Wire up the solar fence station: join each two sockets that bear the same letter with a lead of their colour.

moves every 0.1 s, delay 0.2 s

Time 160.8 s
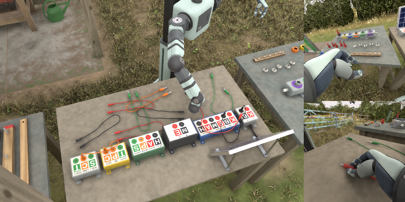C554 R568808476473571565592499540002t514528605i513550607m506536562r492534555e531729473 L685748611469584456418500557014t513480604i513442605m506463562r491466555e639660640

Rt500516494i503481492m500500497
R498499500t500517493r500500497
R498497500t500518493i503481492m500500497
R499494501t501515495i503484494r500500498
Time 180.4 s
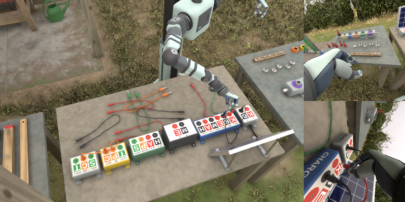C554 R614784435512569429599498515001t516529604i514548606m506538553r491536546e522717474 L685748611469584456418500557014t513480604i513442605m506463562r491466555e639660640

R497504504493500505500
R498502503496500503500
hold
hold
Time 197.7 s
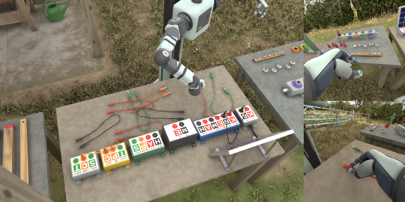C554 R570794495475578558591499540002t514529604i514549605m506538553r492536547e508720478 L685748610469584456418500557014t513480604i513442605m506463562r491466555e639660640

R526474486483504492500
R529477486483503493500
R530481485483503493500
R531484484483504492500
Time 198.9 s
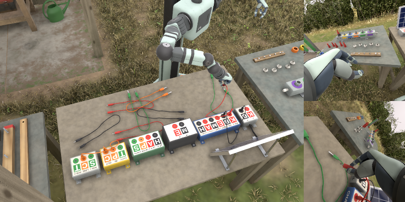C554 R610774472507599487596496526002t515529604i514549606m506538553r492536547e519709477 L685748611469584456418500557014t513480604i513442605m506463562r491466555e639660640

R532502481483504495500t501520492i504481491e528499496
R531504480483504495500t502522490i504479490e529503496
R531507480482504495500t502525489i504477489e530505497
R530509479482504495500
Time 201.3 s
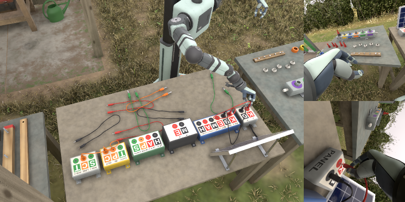C554 R642786445509568428599502515002t515529604i513549605m506538552r492536547e552715476 L685748611469584456418500557014t513480604i513442605m506463562r491466555e638660640

R499500501t499511496
hold
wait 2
R499499502
hold
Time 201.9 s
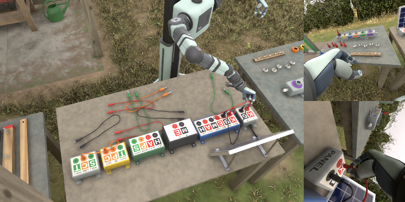C554 R642786445509568428599502515002t514529604i513549605m506538552r492536547e552715476 L685748611469584456418500557014t513480604i513442605m506463562r491466555e638660640

hold
R499501501t500510497i502490497
R499503501e500506499
R498505500
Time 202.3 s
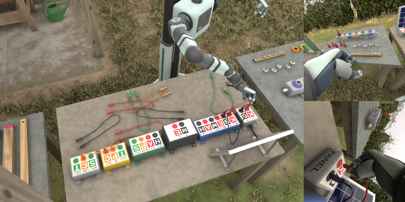C554 R642786445509568428599502515002t514529604i513549605m506538552r492536547e553715476 L685748611469584456418500557014t513480604i513442605m506463562r491466555e638660640

R498503500
Ri501489496
Rt500512496i501487495
Rt501514495i502485494
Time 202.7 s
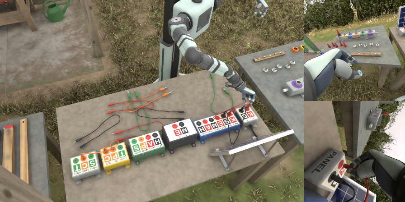C554 R642787446509568428599502515002t514529604i514549606m506538552r492536547e552716475 L685748611469584456418500557014t513480604i513442605m506463562r491466555e639660640

Rt500512496i502488496
R498501499502500497500i502488495
R497501499503500494500t501515495i503486494
R497501499503500494500t502517494i503483493
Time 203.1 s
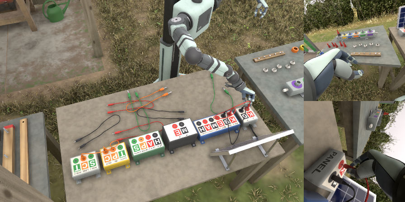C554 R642787446510568428599502515002t514529604i513549606m506538552r492536547e551717475 L685748611469584456418500557014t513480604i513442605m506463562r491466555e639660640

R497502499502500496500t502519493i503481492
R498503500501500497500t503521492i504479491
R498503501500500497500t503521491i504478490
R498505500500500498500
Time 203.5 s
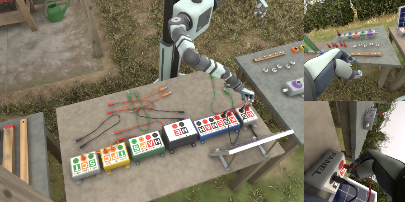C554 R641788445515570430599494515001t513530604i515549606m506538552r492536547e549718474 L685748611469584456418500557014t513480604i513442605m506463562r491466555e639660640

R498505500501500498500
R498503500
R498502500
hold
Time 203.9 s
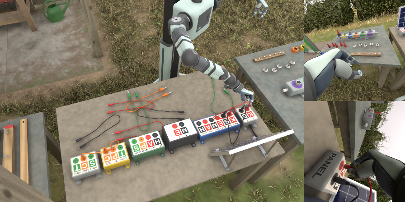C554 R641788446518569430598490515001t512530604i513549605m506538552r492536547e548719474 L685748611469584455418500557014t513480604i513442605m506463562r491466555e639660640

R498501500
hold
hold
R499502499500500503500
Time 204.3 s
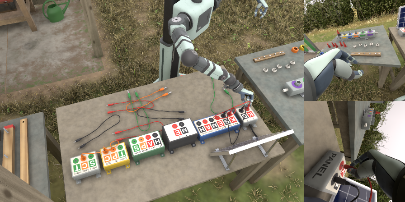C554 R641788446518570430598490515001t512530604i513549605m506538552r492536547e547719474 L685748611469584456418500557014t513480604i513442605m506463562r491466555e639660640

R500502499500500505500
R500502500500500504500
R499503501500500503500t505521491
R498504501
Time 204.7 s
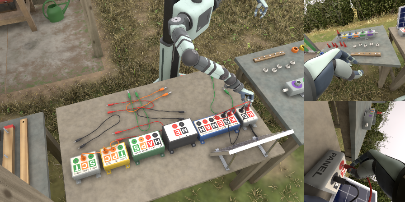C554 R642788445515570430599494515001t513530604i513549605m506538552r492536547e549718474 L685748611469584456418500557014t513480604i513442605m506463562r491466555e639660640

R497505500500500502500
R497506500
R497506499
R498505499
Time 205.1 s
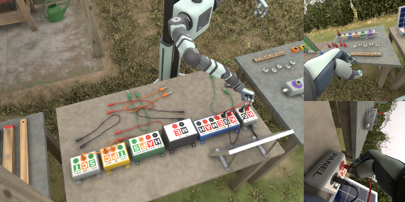C554 R641788446513570430599496515001t513530604i513549605m506538552r492536547e550718475 L685748611469584455418500557014t513480604i513442605m506463562r491466555e639660640

R498502499
hold
R498502500500500501500
hold
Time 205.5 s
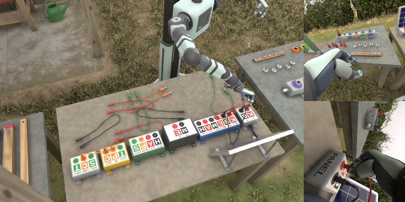C554 R641789445513570430599496515001t514530604i513549605m506538552r492536547e550718475 L685748611469584456418500557014t513480604i513442605m506463562r491466555e639660640

hold
R498500500t503516494i503483493
R498499500t501505498i501494498
R498499500t500499500i500501500
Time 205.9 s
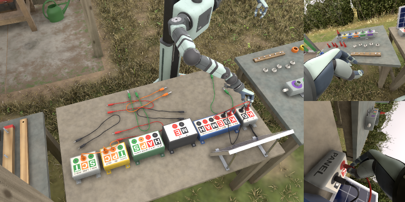C554 R641789445513570430599497515001t514530604i513549605m506538552r492536547e550717475 L685748611469584456418500557014t513480604i513442605m506463562r491466555e639660640

R498498500500500501500
R499495500499499507500t500499500
R501492499498499513500t500499500i500500499
R502490499497500516500t500497500i500501499
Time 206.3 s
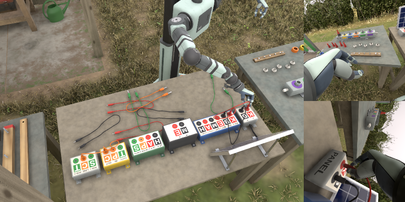C554 R641788445510571430599502516004t514529604i513552606m506538552r492536547e551716475 L685748611469584456418500557014t513480604i513442605m506463562r491466555e639660640

R501490500497501515500t500496500i500503499
R500493500498501509500t500497500
R499497500m500499503r500499502
R498500500500500501500t499499500m500499505r500499504
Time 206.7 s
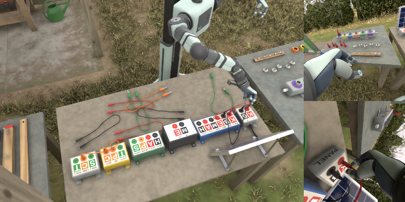C554 R641785445496569427597521514008t514525604i513554605m506538552r492536547e560710478 L686748611469584456418500557014t513480604i513442605m506463562r491466555e639660640

Rr500499504
Rm499500504r500499505
Rt499501500m499500506r500499505
R500499501t499504500i500497500r500499504
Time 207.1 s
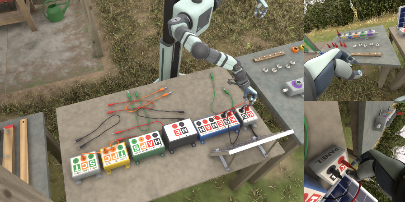C554 R641785445495569427596522514009t513524604i513555605m506537557r492535552e560710479 L685748611469584456418500557014t513480604i513442605m506463562r491466555e639660640

R501499500
hold
Rt500503500i500497500
Rt500503500i500497500
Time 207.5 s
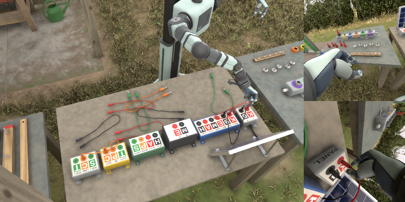C554 R642785445495569427596522514004t513528604i513553605m505537562r492534555e561710479 L685748611469584456418500557014t513480604i513442605m506463562r491466555e639660640

Rt500503500i500497500
Rt500503500i500496500
Rt500503500
Rt500499500i500499500
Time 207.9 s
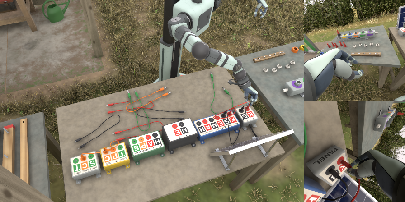C554 R642785445495569427596522514000t513531604i513550605m505537562r492534556e561710479 L685748611469584456418500557014t513480604i513442605m506463562r491466555e639660640

R499500501t501505498i501495498r500500499e500505499
R499503501t501511496i502490496m500500497r500500497
R498506500t501515495i502486495
R498509501t502515494i503486494
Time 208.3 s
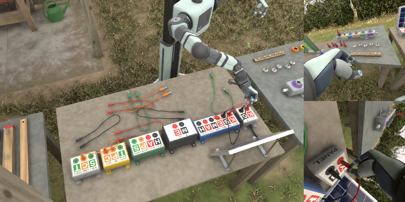C554 R642785445495569427597522514000t513532604i514548605m505537562r492534554e560711478 L685748611469584456418500557014t513480604i513442605m506463562r491466555e639660640

R497511500t502515494m500500497r500500498
R495514500i503486494r500500498
R494517499i501486494m500500497r500500498
R492520499t503516494r500500498
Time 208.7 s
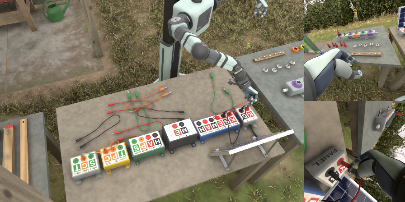C554 R643785445497568427597520514000t511532604i516546604m505537558r492534551e561712478 L685748611469584455418500557014t513480604i513442605m506463562r491466555e639660640

R491522499m500500498r500500498
R490522498
R490520498i502488495m500500498r500501498
R491516498
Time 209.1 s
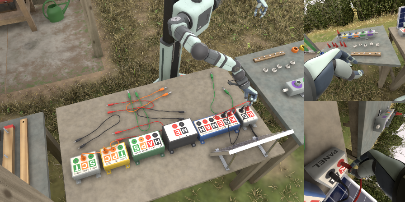C554 R643786446498568426597519514000t509531604i514545604m505537555r492534549e561713478 L685748611469584455418500557014t513480604i513442605m506463562r491466555e639660640

R493511498m500500498
R496506498
R497502498r500501499
R497501499
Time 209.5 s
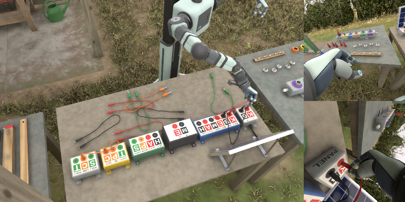C554 R642786445496568427597520514000t510531604i514545604m505537553r492535548e561712479 L685748611469584455418500557014t513480604i513442605m506463562r491466555e639660640

hold
hold
R497503500
hold
R496505500
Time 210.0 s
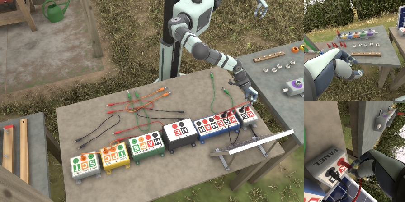C554 R642786445496569427597521514000t511532604i514546604m505537553r492536547e561711479 L685748611469584456418500557014t513480604i513442605m506463562r491466555e639660640

R496508500
R495509501
R494511501
R494513499
R493515498
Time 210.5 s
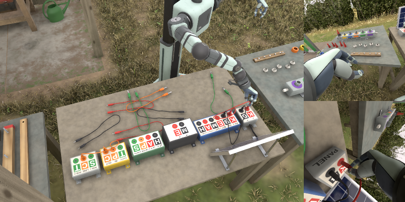C554 R642786445496568427597521514000t511532604i514546604m505537553r492536547e561712479 L685748611469584455418500557014t513480604i513442605m506463562r491466555e639660640

R493517498
R493519498
R493521499
R493522500
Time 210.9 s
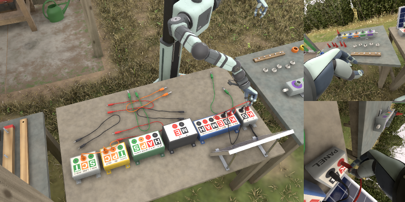C554 R643786445497568427597520514000t510532604i514545604m505537553r492536547e561712479 L685748611469584455418500557014t513480604i513442605m506463562r491466555e639660640

R490524501
R488526501
R488526499
R488525498
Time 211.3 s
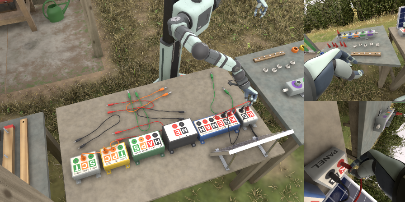C554 R643787446498567426597518514000t509531604i514545603m505537553r492536547e561713478 L685748611469584455418500557014t513480604i513442605m506463562r491466555e639660640

R490520497e499510498
R492514498e500507499
R495508498e502501501
R497503498
